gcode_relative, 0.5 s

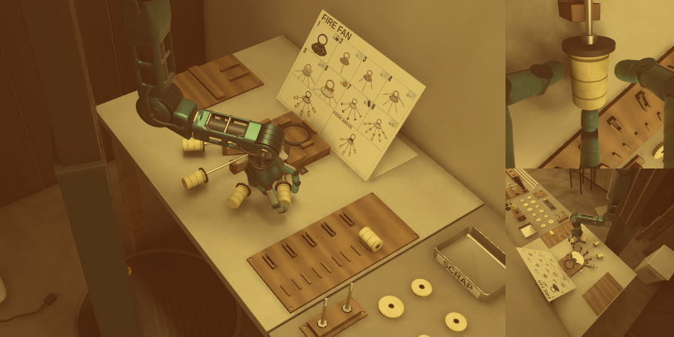R 350 -114 47, 42 -9 -90, 62 -70 36, 52, tips 0 -35 152, 30 17 153, -29 17 152. Base. Camera -49 -1200 1324, 20 67 -71, 96 -27 1

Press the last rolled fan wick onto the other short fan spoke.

G91 G1 X-19.5 Y-5.0 Z61.6 A0.3 B-5.2 C-7.1 S52.8
